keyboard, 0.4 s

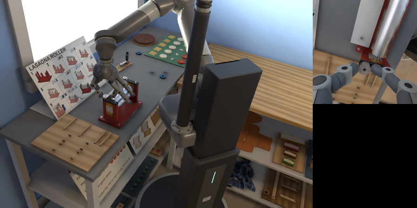R -177 842 1125, -2 100 0, 98 2 -22, 23, tips 0 -25 176, 30 124 157, 0 22 178, -30 125 157. Base. Camera 1870, 5 62 79, 100 -8 0

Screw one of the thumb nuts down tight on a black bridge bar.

> a1 e34 x9 thumb 0 4 -2 index 0 -2 2 middle 0 -6 -2 ring 0 -1 1
